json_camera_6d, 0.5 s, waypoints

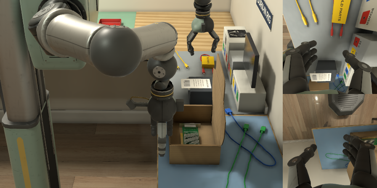R 57 130 1277, 2 86 50, 4 -50 86, 73, tips 0 -46 145, 23 44 147, 0 44 147, -23 44 147. L 259 -190 1937, 6 87 49, 100 -2 -9, 71, tips 0 45 145, 23 -44 147, 0 -44 147, -23 -44 147. Base. Camera 943, -2 -86 -50
{"right": {"position": [0.057, 0.130, 1.277], "rotation": [-0.999, -0.002, 0.040, 0.036, -0.505, 0.863], "gripper": 0.073, "thumb": [0.000, -0.046, 0.145], "index": [0.023, 0.044, 0.147], "middle": [0.000, 0.044, 0.147], "ring": [-0.023, 0.044, 0.147]}, "left": {"position": [0.259, -0.190, 1.937], "rotation": [0.071, -0.494, 0.866, 0.996, -0.017, -0.091], "gripper": 0.071, "thumb": [0.000, 0.045, 0.145], "index": [0.023, -0.044, 0.147], "middle": [0.000, -0.044, 0.147], "ring": [-0.023, -0.044, 0.147]}, "base": [0.000, 0.000, 0.000]}

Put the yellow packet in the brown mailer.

{"right": {"position": [0.057, 0.130, 1.276], "rotation": [-0.999, -0.004, 0.032, 0.029, -0.507, 0.861], "gripper": 0.073, "thumb": [0.000, -0.046, 0.144], "index": [0.023, 0.044, 0.147], "middle": [0.000, 0.044, 0.147], "ring": [-0.023, 0.044, 0.147]}, "left": {"position": [0.294, -0.227, 2.047], "rotation": [0.085, -0.503, 0.860, 0.993, -0.024, -0.113], "gripper": 0.072, "thumb": [0.000, 0.046, 0.145], "index": [0.023, -0.043, 0.147], "middle": [0.000, -0.044, 0.147], "ring": [-0.023, -0.043, 0.147]}, "base": [0.000, 0.000, 0.000]}
